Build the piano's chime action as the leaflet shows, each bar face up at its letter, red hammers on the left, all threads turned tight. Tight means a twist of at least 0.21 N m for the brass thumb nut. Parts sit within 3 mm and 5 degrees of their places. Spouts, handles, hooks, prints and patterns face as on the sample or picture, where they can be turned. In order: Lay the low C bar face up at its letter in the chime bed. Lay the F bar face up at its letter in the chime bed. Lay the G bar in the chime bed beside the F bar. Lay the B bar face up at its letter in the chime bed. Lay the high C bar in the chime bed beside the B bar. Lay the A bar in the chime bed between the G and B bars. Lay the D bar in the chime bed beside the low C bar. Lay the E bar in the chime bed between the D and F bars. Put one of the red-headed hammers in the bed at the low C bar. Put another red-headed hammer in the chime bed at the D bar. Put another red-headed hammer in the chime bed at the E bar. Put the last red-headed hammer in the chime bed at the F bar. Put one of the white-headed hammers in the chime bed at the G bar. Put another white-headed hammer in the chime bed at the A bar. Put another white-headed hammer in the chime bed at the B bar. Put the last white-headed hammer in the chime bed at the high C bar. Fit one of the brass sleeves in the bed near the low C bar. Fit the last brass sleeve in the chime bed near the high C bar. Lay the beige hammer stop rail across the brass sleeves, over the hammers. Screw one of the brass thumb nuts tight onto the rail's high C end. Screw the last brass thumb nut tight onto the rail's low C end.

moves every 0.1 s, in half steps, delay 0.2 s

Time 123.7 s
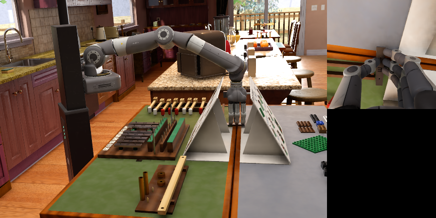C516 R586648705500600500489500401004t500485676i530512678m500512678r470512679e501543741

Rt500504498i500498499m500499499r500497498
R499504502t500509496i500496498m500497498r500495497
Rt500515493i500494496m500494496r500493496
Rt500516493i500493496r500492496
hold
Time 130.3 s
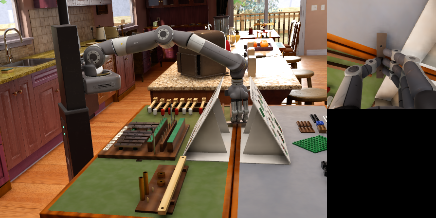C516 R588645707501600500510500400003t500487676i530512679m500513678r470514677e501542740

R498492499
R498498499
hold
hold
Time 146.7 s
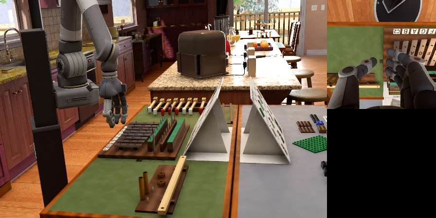C516 R446610615500600500523500597022t500476675i530521678m500521678r470521678e406468668

R560490573501472503500t500505499i500497499m500497499r500497500
R564496582501470503500t500500501i500500501m500501500r500500501
R563500588502470501500t500503499i500498499m500498499r500498499
R559502591503472499500t500498501i500501500m500501500r500501500
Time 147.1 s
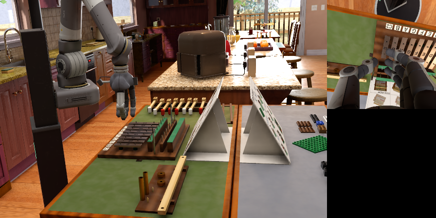C516 R458608630499600500503500600016t500480675i530519678m500519678r470519678e406467673

R556504591503474499500
R553504594500474500500m500501501
R549504596500474500500t500499501
R543506598503474499500
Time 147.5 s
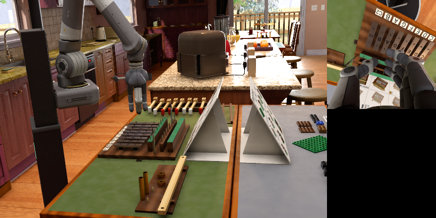C516 R469609647498600500485500599017t500479675i530519678m500519677r470520678e409468675

R541508599503474499500
R538508600503474499500
R534506602502476501500
R529508604502476501500
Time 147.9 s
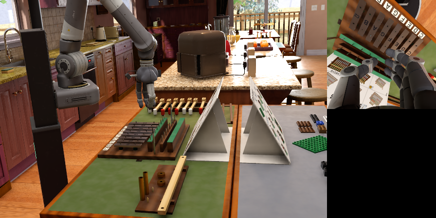C516 R480610672498600500463499593019t500478676i530520678m500520678r470520678e415469679

R526510604503474499500
R523510602503474499500
R520510603503474499500
R516512606503472502500
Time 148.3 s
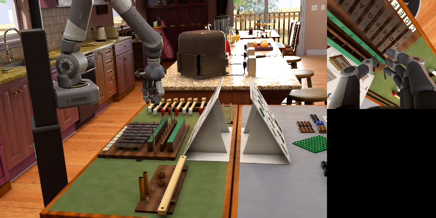C516 R486612695497600500446498584019t500478676i530520678m500520678r470520678e422471683

R515512607503472502500
R514514605503472499500
R512516605503470499500
R509516606502468501500
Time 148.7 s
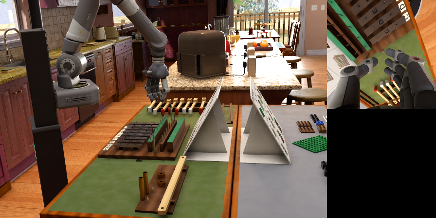C516 R489615716496600500431497573019t500478676i530520678m500520678r470520678e429473687

R509518606502468501500
R509522606504468500500
R508524603504468500500
R508526601503466499500
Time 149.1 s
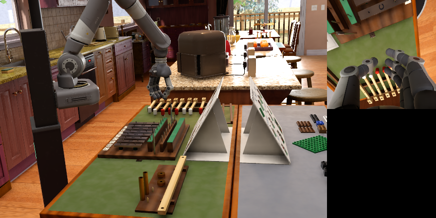C516 R491619739495600500416496554019t500478676i530520678m500520678r470520678e439479695

R508530596503468499500
R507534589503470499500
R506536570503476499500
R504534550503482499500
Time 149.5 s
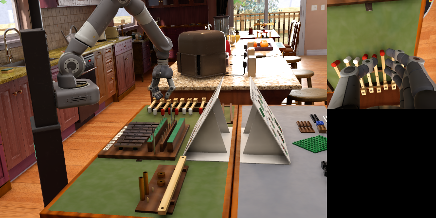C516 R493625761494600500405494531019t500478676i530520678m500520678r470520678e449487704

R503526527503488499500
R503516511
R501508503
R500502500
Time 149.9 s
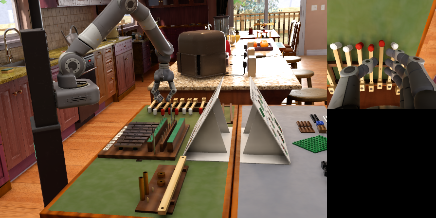C516 R494632770494600501402494519019t500478676i530520678m500520678r470520678e455495711

hold
hold
hold
R499512506
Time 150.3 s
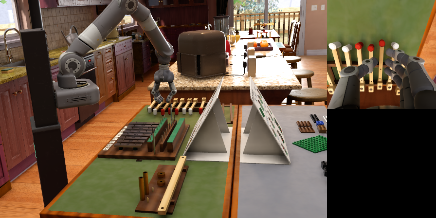C516 R494632771494600501402494519019t500478676i530520678m500520678r470520678e456496711

R498524512
R499534513
R500538512
R501536507
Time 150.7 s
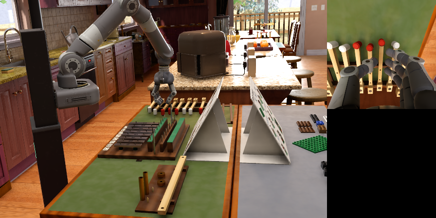C516 R494636772494600501402494519019t500478676i530520678m500520678r470520678e457497713

R499530502
R500522500
R498514499
R500506500
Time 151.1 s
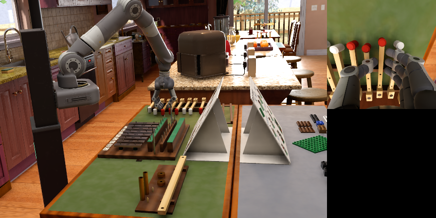C516 R494643774494600501402494519019t500478676i530520678m500520678r470520678e460502716

R500502500
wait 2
Rt500505500i500496500m500495500r500496500
hold
Rt500505500m500494500r500495500
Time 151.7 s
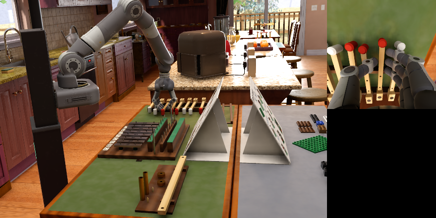C516 R494645774494600501402494519019t500478676i530520678m500520678r470520678e461503716

Ri500496500m500494500r500495500
Rt500500499i500496500m500500499r500495500
Rt500500499i500499500m500500499r500501500
Rt500505498m500497499r500499499
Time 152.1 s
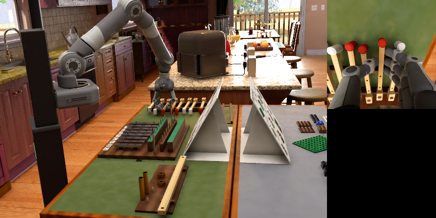C516 R494645774494600501402494519011t500481677i530516678m500515679r470515678e461503716

Rt500509497i500500499m500495499r500498499
R500496500i500499499r500497499
R500492500t500507498i500498499
R500482500i500497499m500495498
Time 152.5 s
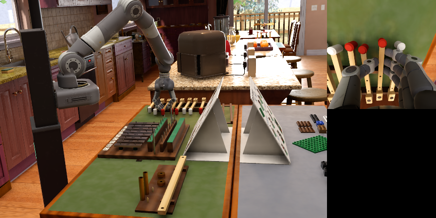C516 R494645774494600501402494519010t500482676i530516678m500515679r470515678e461503716

R500470500
R500468500
R498476499
R501484498
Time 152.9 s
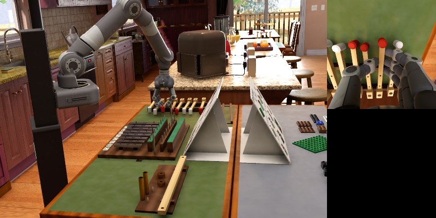C516 R494640774494600501402494519010t500482676i530516678m500515678r470515678e459501715

hold
hold
hold
R499488497
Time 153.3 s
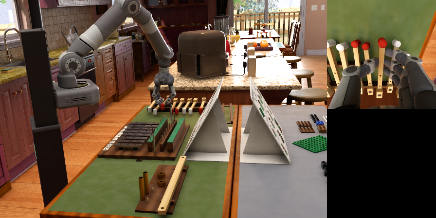C516 R494637773494600501402494519010t500482676i530516678m500515678r470515678e458499714

R498474492500504500500
R497458477500514500500
R495446460501524498500
R490448448501532498500
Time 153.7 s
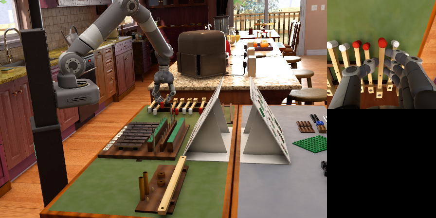C516 R494633772494600501403494522010t500482676i530516678m500515678r470515678e457497713

R489456443501534498500
R491464442500536500500
R492468441500536500500
R492470441500536500500
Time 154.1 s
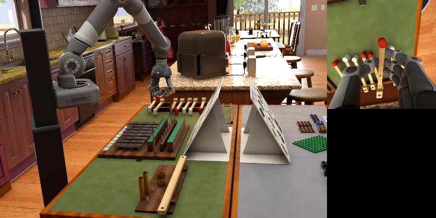C516 R492623761497600503411496545010t500482676i530516678m500515678r470515678e448487706

R491474442501536498500
R491476442501536498500
R489478441500534500500
R491480442500534500500
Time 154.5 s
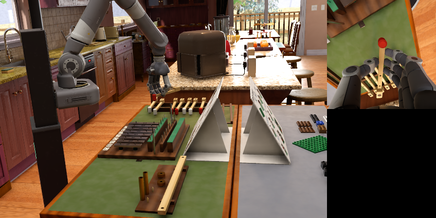C516 R490617748499600505426496568010t500482676i530516678m500515678r470515678e439479699

R491484442500536500500
R491484442500536500500
R491486442501536498500
R489488441503536499500
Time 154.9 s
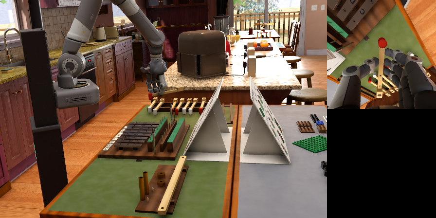C516 R488613735500600505447496585010t500482676i530516678m500515678r470515678e430474694

R489490441502534501500
R491492442502534501500
R491494442503536499500
R491498442501536498500
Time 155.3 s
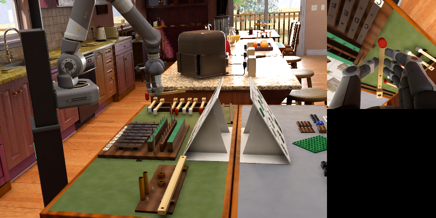C516 R486610722502600507472494596010t500482676i530516678m500515678r470515678e422471690

R489504441502536501500t500506498i500498500m500494498r500496499
R491514442503534499500
R493526443503534499500
R493542452502528501500
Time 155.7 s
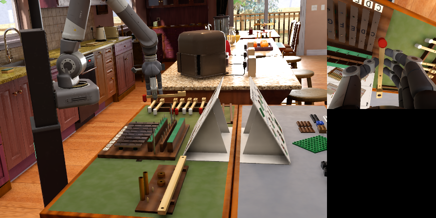C516 R484611708505600508502492600010t500482676i530516678m500515678r470515678e416469687

R494554467502520501500
R497552480500512500500
R498542492
R498530499
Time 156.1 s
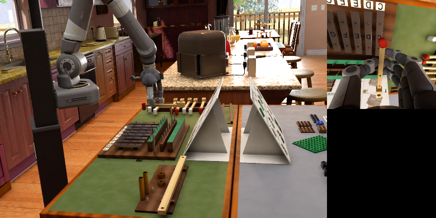C516 R482621700506599509519490598010t500482676i530516678m500515678r470515678e423471685

R500518500
R500506500
hold
R500500500501502498500
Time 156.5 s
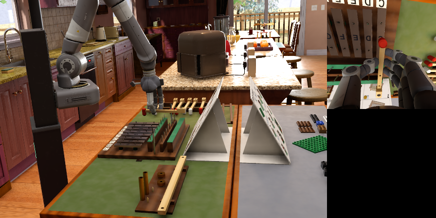C516 R482626700506599508519491598010t500482676i530516678m500515678r470515678e427473685

hold
hold
hold
R499506502498498499500
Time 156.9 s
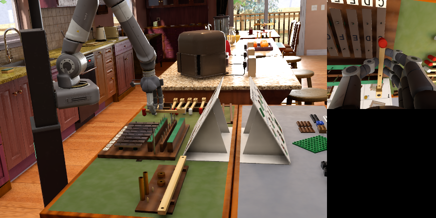C516 R482626700507599509520490598010t500482676i530516678m500515678r470515678e427473684

R498514503497498498500
R499520502
R500522500
R500522500
